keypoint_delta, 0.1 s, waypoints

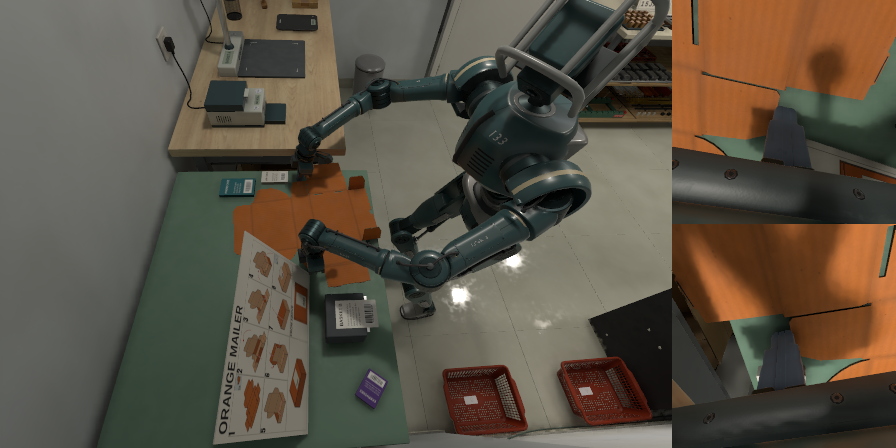R -94 886 782, -21 98 4, 21 9 -97, 0. L -23 889 407, 0 100 -1, 20 -1 -98, 0. Base. Camera 901, 4 84 54, 100 -5 0

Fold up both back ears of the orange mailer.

R500488499501500496501500496 L500490504500500497498500506 B500500500
